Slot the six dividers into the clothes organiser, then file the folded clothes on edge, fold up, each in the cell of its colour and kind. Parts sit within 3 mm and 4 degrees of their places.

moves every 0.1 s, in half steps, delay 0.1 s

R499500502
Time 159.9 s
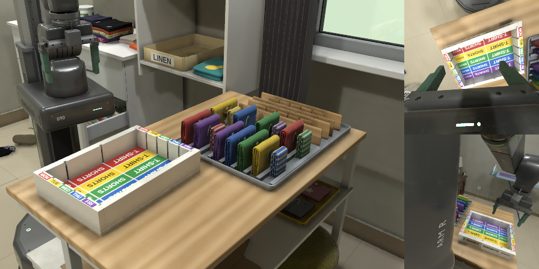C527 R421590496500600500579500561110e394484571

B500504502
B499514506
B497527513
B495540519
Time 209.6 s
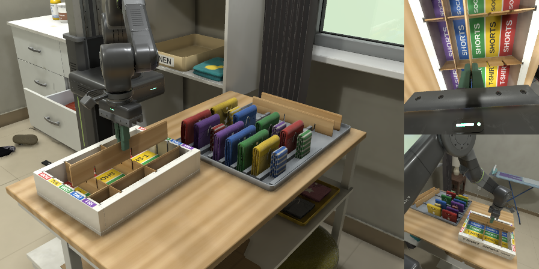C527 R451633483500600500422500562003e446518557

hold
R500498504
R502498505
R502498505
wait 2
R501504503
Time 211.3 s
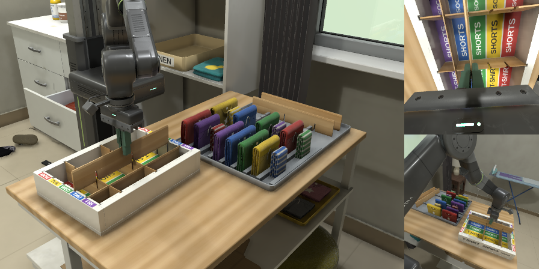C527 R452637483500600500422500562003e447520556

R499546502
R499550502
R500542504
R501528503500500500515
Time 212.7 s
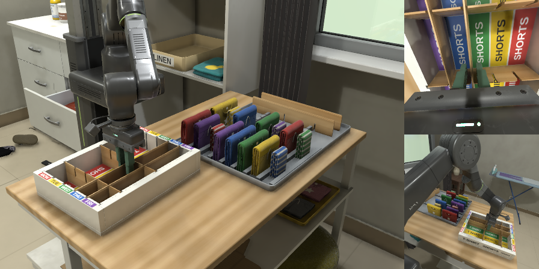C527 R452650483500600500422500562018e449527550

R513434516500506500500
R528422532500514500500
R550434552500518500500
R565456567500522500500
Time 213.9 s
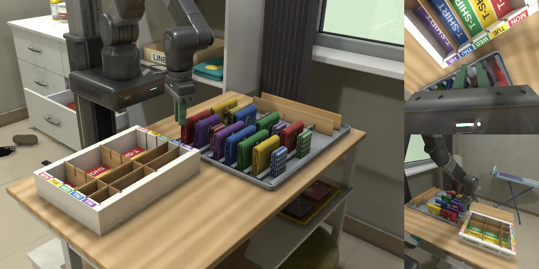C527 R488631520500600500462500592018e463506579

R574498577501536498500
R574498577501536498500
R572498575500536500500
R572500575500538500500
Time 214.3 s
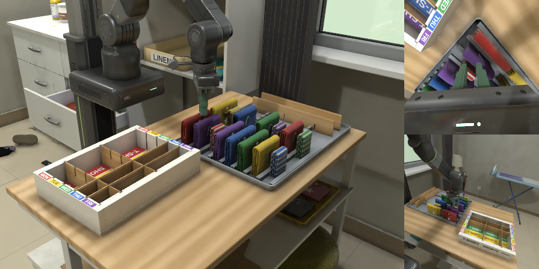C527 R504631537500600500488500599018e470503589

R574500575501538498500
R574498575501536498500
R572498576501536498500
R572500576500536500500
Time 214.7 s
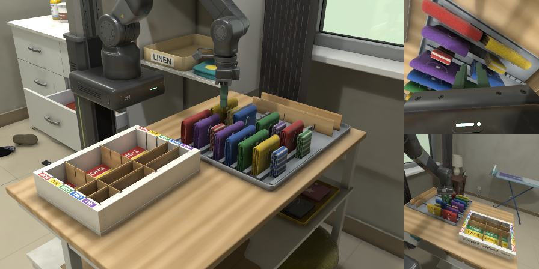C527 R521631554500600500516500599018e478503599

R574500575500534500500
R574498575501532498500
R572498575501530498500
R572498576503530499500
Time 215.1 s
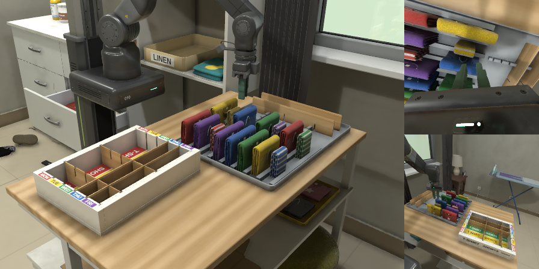C527 R537631570500600499540501591018e485505608

R574500577503528499500
R572500575500526500500
R571500574500522500500
R568502570501518498500
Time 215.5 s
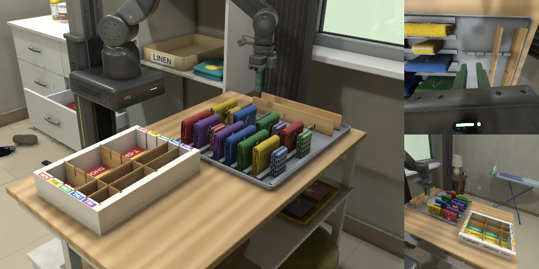C527 R553631587499600499558501581018e492508617

R553504555501514498500
R533504536501510498500
R514500517
hold
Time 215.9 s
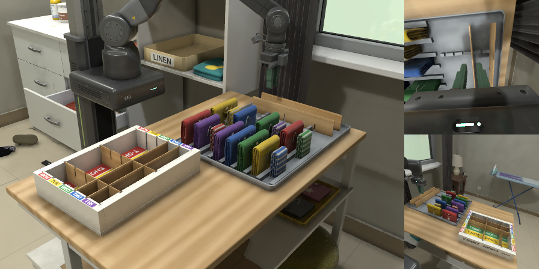C527 R564632598500600500566500575018e498512624

hold
hold
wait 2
R494500498
hold
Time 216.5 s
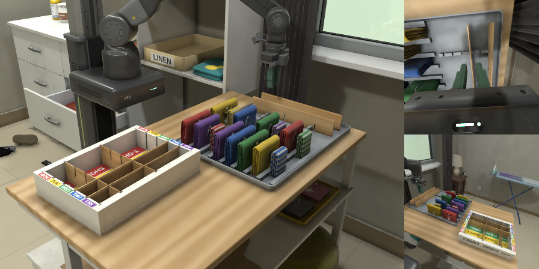C527 R564632598500600500566500575018e498512624

R496498498
hold
hold
R509502489
R524506475
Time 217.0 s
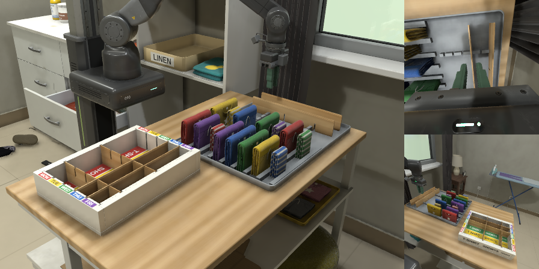C527 R564632598500600500566500575018e498512624

R541514461
R551522452
R552534450
R546546454
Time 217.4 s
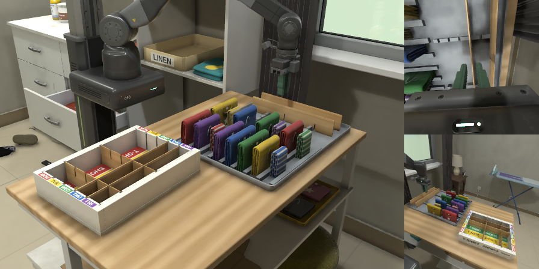C527 R574637589500600500566500575018e505520619

R530556471
R512562488
R502548496
R498530499
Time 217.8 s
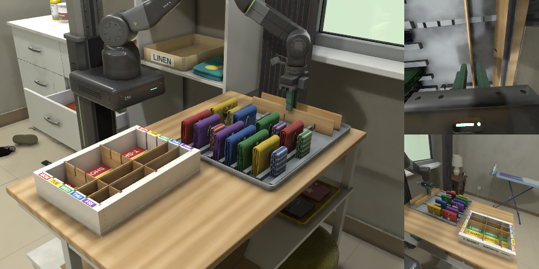C527 R580649584500600500566500575018e513532615

R497512501
R497504501
hold
hold
R497498501500500500482
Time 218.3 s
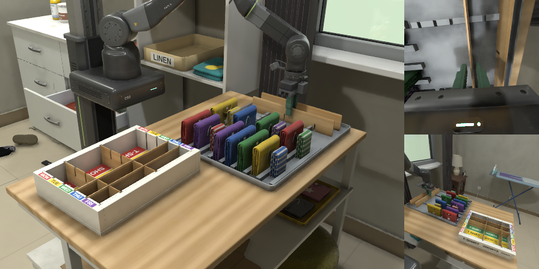C527 R580652584500600500566500575018e514535615

hold
hold
hold
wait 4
R498476499
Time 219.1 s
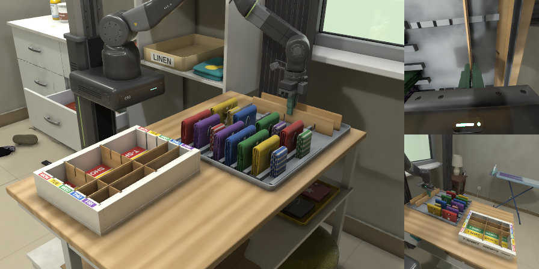C527 R580652584500600500566500575003e514535615

R498452499
R498422499
R494404498
R480400487500504500500
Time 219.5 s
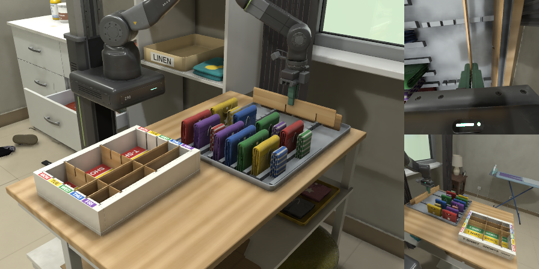C527 R580640584500600500566500575003e511529615

R459414474500510500500
R433442458500514500500
R416468447500518500500
R407484438500522500500
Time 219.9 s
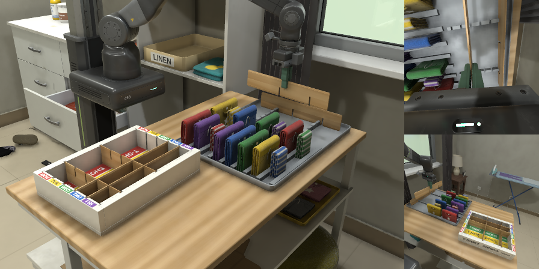C527 R569625576501600500572500570003e501517614

R405492437499526502500
R405496437499528502500
R407498438500528500500
R407498438500530500500
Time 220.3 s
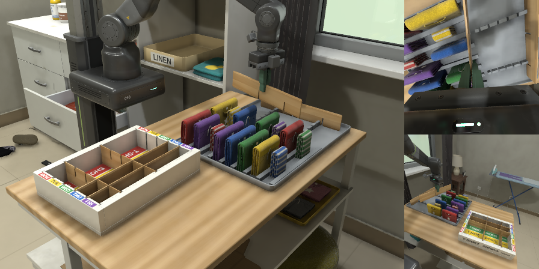C527 R549623563500600500584500554003e490509607

R406498440500532500500
R407498438500532500500
R405498437499532502500
R407498438499534502500
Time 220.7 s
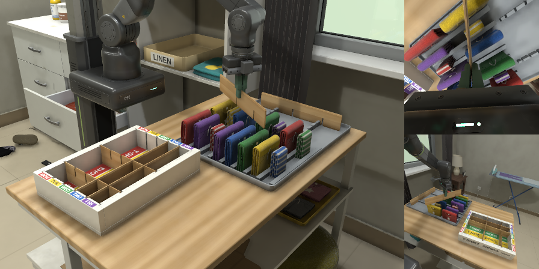C527 R529623549501600500595499533003e481505600

R406498440500536500500
R406498440500536500500
R406498440499534502500
R407498438499534502500
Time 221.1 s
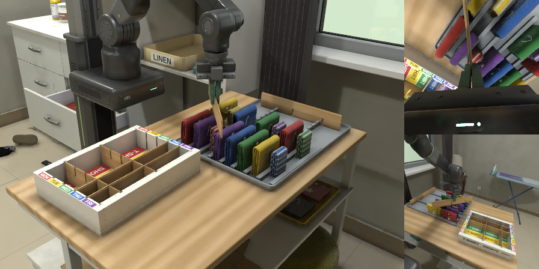C527 R509623535500600500600500506003e471502593

R407500438500534500500
R406500440500534500500
R406498440499534502500
R408498441499532502500
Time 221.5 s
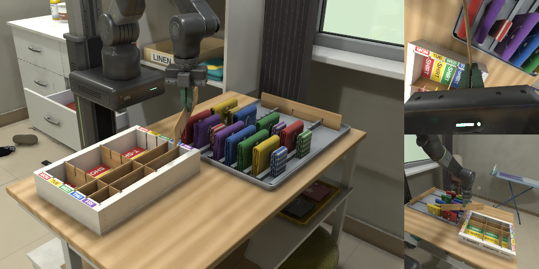C527 R488623521500600501598500480003e463502585

R409498439498532499500
R409498439498530499500
R408500441499528502500
R408504441499526502500
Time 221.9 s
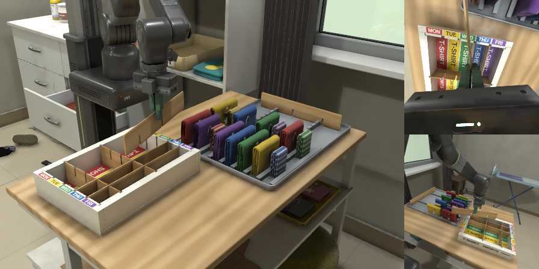C527 R468623507501600500591499458003e454503577

R408510441499524502500
R411520442500522500500
R422532449500518500500
R445536466497514501500
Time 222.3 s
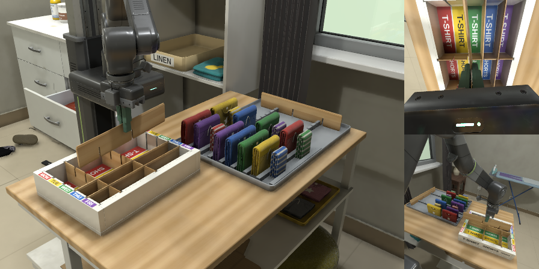C527 R449627494500600501582500442003e445508566

R472534484497508501500
R490520498
hold
R500498504500500500500
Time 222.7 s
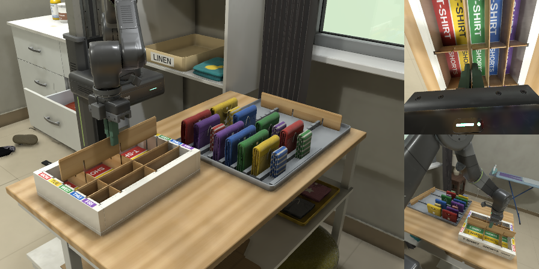C527 R443633490500600500579500438003e442514560

hold
R501498503
hold
R503498503
R505498504
hold
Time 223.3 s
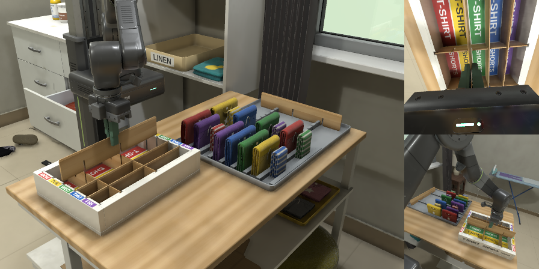C527 R443634490500600500579500438003e442514560

hold
hold
R497504503
R497510503
R497514503
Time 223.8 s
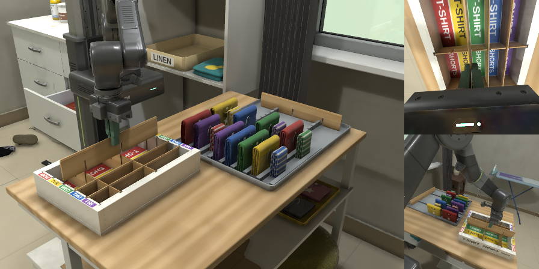C527 R443634490500600500579500438003e443514560

R499512502
R501506503
hold
hold
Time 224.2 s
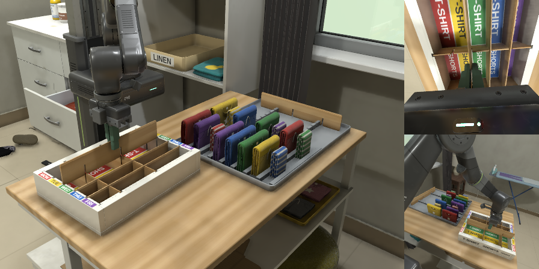C527 R443637490500600500579500438003e443515559

R499498502
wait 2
R501516503
R501534503
R499548502
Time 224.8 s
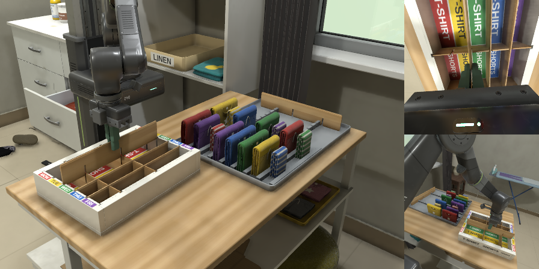C527 R443638490500600500579500438003e443516558

R499550502
R499542502
R499530502500500500515
R499514502
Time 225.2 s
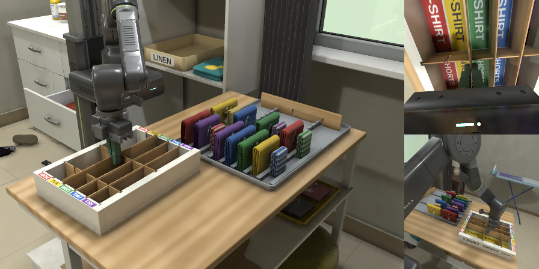C527 R443649490500600500579500438003e444522553

hold
hold
hold
hold
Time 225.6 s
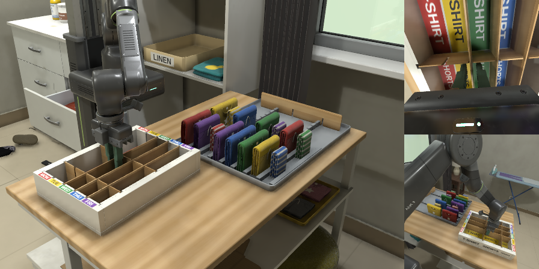C527 R443651490500600500579500438018e444523552

R501478503
R502456505
R514432517498494499500
R530420530500488500500
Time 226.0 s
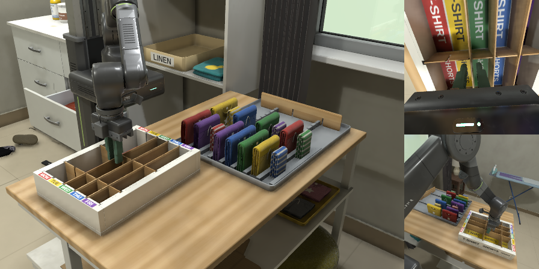C527 R444645491500600500579500439018e444520554

R553432549500484500500
R569456562500482500500
R579474571500480500500
R580484573500478500500
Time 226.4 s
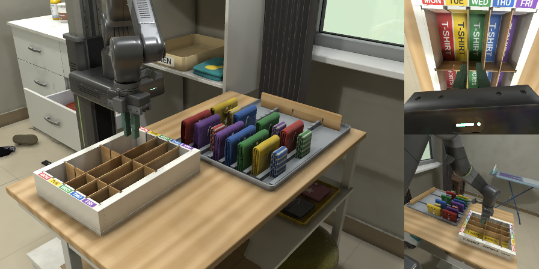C527 R456632502500600500586500449018e448509566

R579492575500476500500
R579496575500474500500
R581498576500472500500
R581498574501470498500
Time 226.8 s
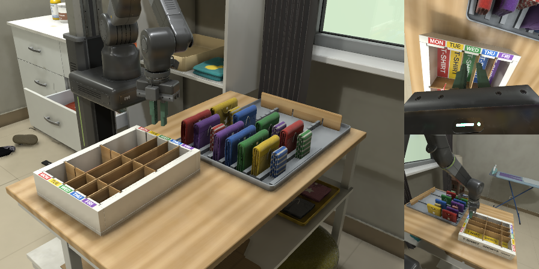C527 R474631518500600499594500466018e456504577

R581498574501470498500
R580498573500470500500
R580498573500468500500
R580500573503468499500
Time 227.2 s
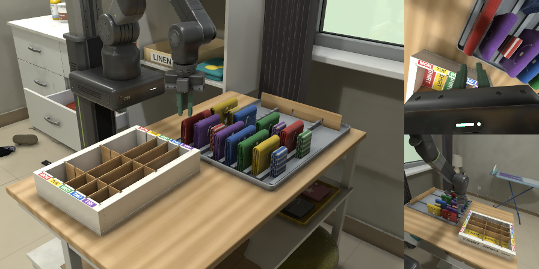C527 R491631534500600499599500489018e464501587

R580500573503468499500
R579498575500468500500
R579498575500468500500
R580498573501468498500
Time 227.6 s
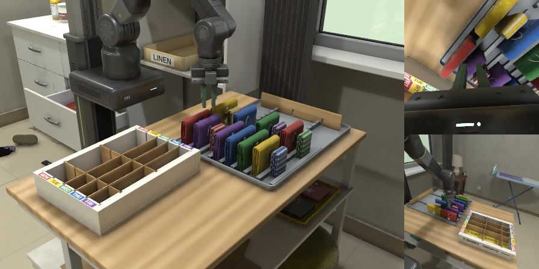C527 R509631550499600500599501514018e472501596

R580500571501468498500
R580500573501468498500
R580498573500470500500
R580498573500470500500
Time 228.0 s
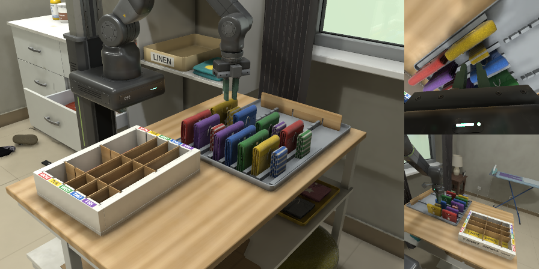C527 R527631566500600500593500537018e480502606

R580498573501472498500
R578498572501472498500
R578500572501474498500
R578500572500474500500
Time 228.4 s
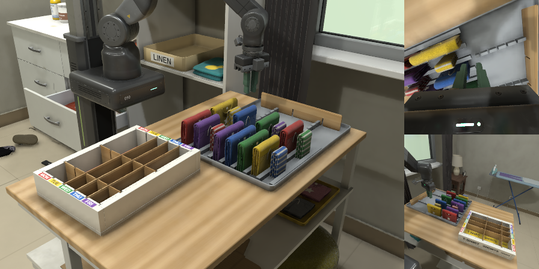C527 R544631582500600499583501556018e488505615

R579500571502476501500
R579498571503478499500
R578500572501482498500
R573502568501484498500
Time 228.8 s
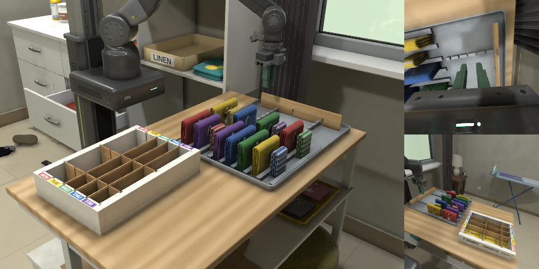C527 R562631598500600500571500570018e496510623

R556504552501488498500
R535504535500492500500
R517500516
hold
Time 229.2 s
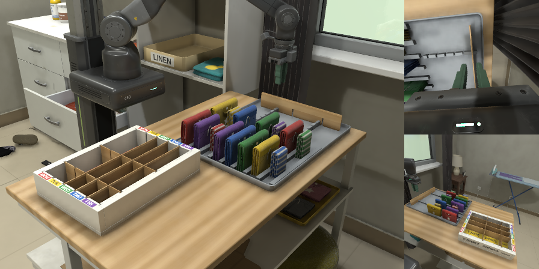C527 R573632609499600500566501575018e503516629

R496498498501500498500
hold
hold
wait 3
R494498498
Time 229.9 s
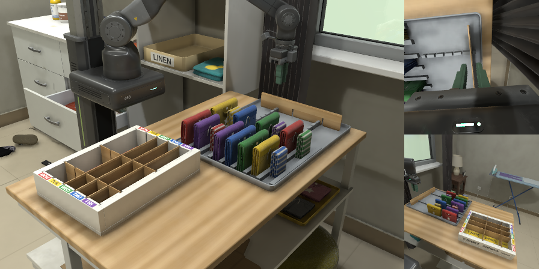C527 R573632609500600500566500575018e503516630

hold
hold
hold
R509502489
R524506475
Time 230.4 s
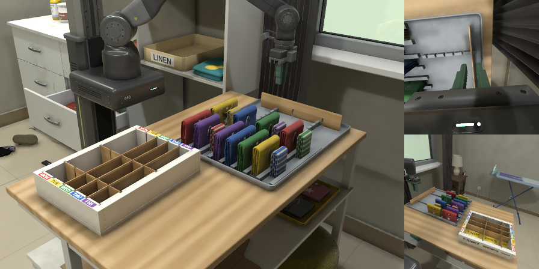C527 R573632609500600500566500575018e503516629

R541514461
R553522453
R554534451
R547546457
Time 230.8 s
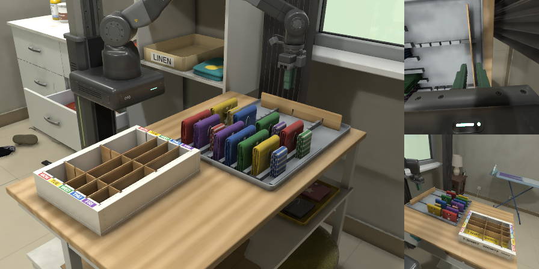C527 R582636601500600500566500575018e509524625

R530556471
R512560488
R502548496
R498530499
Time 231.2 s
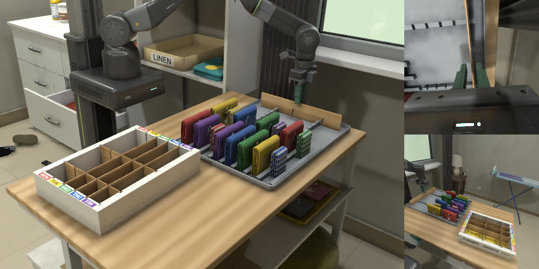C527 R589648595499600500566500575018e517537621

R497514501
hold
R498498499
hold
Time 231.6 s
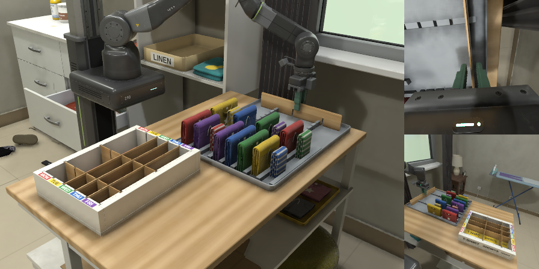C527 R589652594500600500566500575018e518539621

R498498499500500500482
hold
hold
hold
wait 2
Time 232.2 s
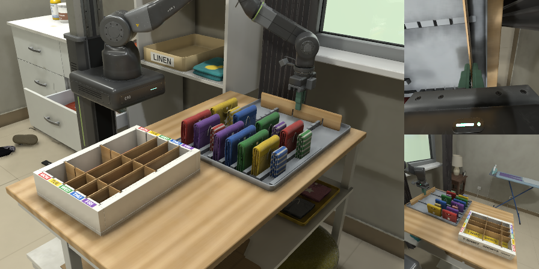C527 R589652594500600500566500575003e518540621

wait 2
R496478500
R496456500
R498424499
R496404498
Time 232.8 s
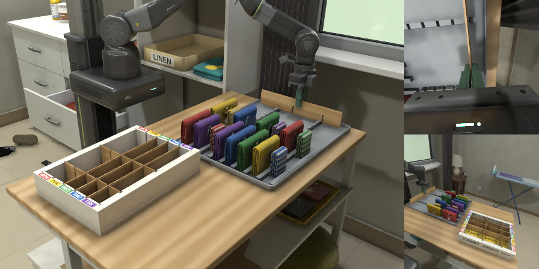C527 R589648595500600500566500575003e517537621

R482400490500504500500
R463414480500508500500
R440440463500512500500
R419466450500516500500
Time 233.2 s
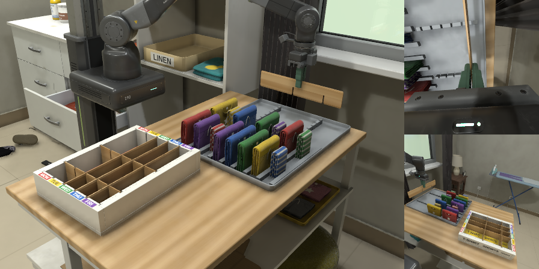C527 R586628592500600500568500574003e509525621

R408482445500518500500
R404490444500520500500
R404494444500522500500
R407496443500524500500
